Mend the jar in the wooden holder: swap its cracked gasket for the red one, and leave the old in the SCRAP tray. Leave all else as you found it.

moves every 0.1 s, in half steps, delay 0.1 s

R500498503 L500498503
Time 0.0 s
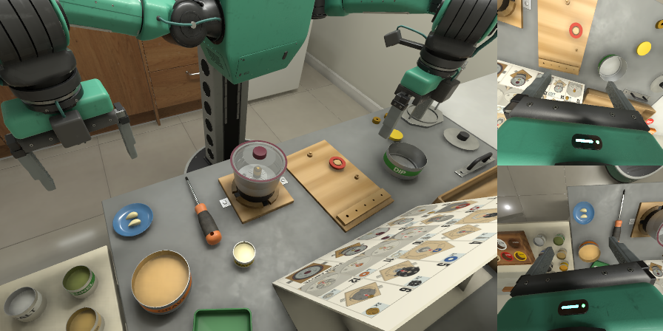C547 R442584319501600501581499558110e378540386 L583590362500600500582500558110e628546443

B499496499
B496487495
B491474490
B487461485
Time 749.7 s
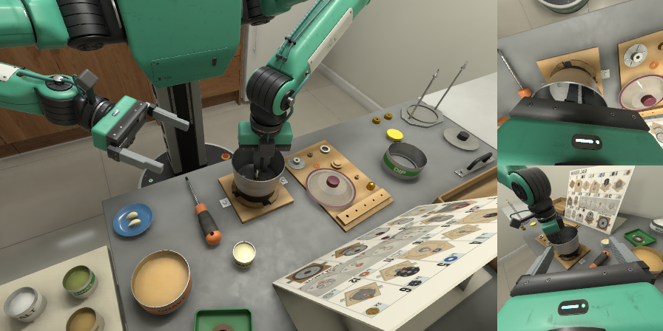C547 R469592342594526478477500403110e327555360 L511626359499600500600501507008e564524421

L502500501500588500500
L502500501498610499500e525536498
L502500501498614499500
L500500503500614500500e521534497
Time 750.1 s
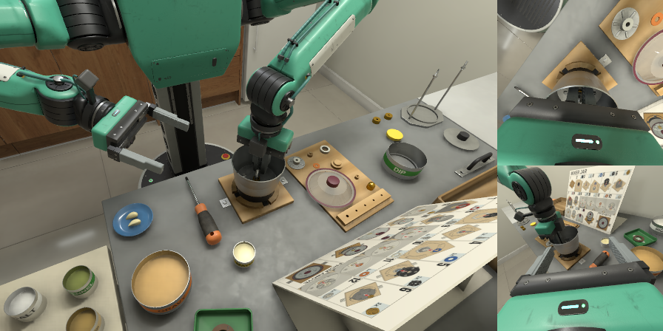C547 R469592342594526478477500403110e327555360 L511626359500600500584500446008e567528421

L500500503500614500500
L500500503500614500500e517532499
L500500503500614500500
L500500503499616502500e516530500
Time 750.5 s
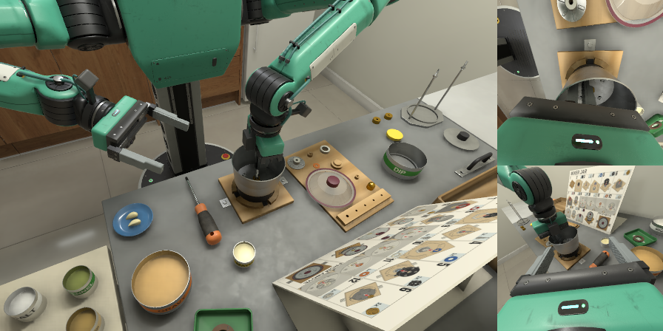C547 R469592342594526478477500403110e327555361 L511626359501600501517501402008e571535420

L502500504499616502500
L502500501499616502500e516528500
L502500501499616502500
L502500501499616502500e511526499
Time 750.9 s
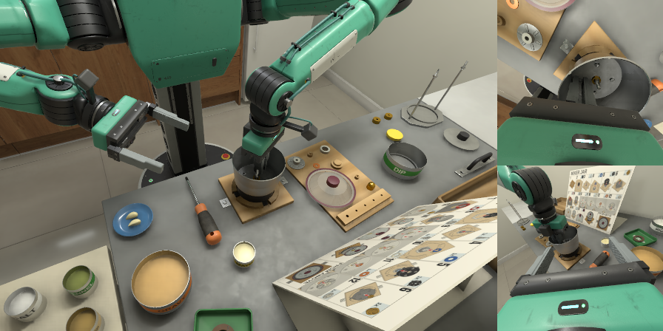C547 R469592342594526478477500403110e327555361 L511626359501600501439502421007e574541420

L500502500497618503500
L500502500497618503500e510524501
L500502500499618504500
L500502500499616502500e509520502
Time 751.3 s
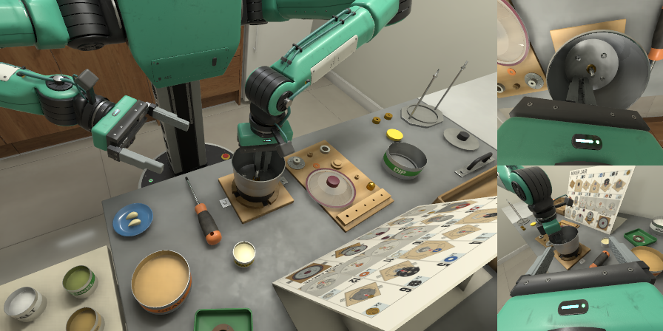C547 R469592342594526478477500403110e327555360 L511625359501600501401501483007e576545420

L500502503499608502500
L499502504500568500500
L500502503500526500500
L500502503
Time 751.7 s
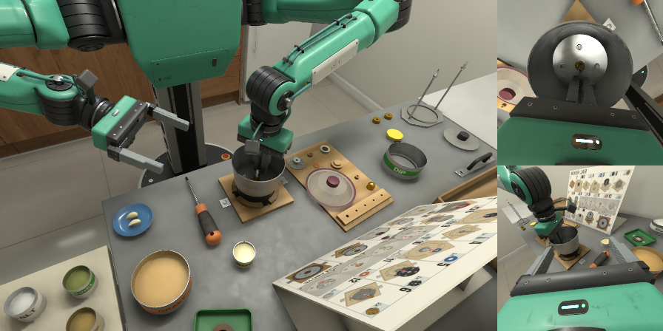C547 R469592342594526478477500403110e327555361 L511625358500600500414500551007e578549421

hold
L500502503500500500510
L500502503500500500507
hold
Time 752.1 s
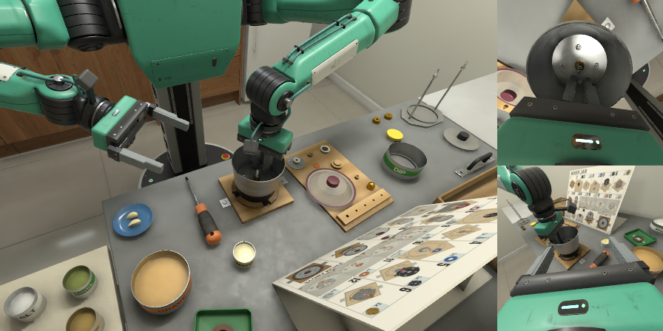C547 R469592342594526478477500403110e327555361 L511626358500600500415500553017e578549421

hold
L502500504500492500500
L500500503500458500500e497494497
L500500503500422500500e494486498
